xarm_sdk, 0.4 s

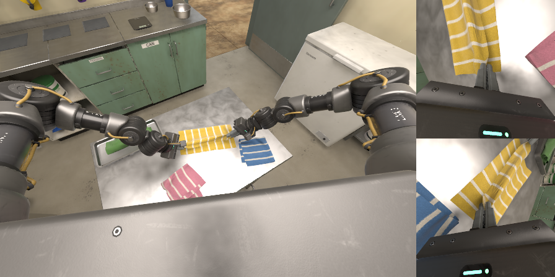R 490 -160 884, 11 63 -77, 32 71 63, 2. L 455 90 883, 32 -39 -87, -85 29 -44, 2. Base. Head -7 60. Camera 116 3 1536, 49 -7 -87, -12 -99 1
right.set_servo_cartesian([490.3, -160.4, 884.4, 140.6, -6.8, 161.5])
right.set_gripper_position(16)
left.set_servo_cartesian([454.8, 90.4, 883.2, -153.0, -13.7, -115.9])
left.set_gripper_position(14)
base.move(0.0, 0.0, 0.0)
head.move(-7.0, 60.2)

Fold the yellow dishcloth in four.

right.set_servo_cartesian([481.1, -163.6, 868.0, 141.9, -0.1, 166.0])
right.set_gripper_position(11)
left.set_servo_cartesian([444.3, 87.8, 866.2, -151.6, -10.7, -117.4])
left.set_gripper_position(7)
base.move(0.0, 0.2, 0.0)
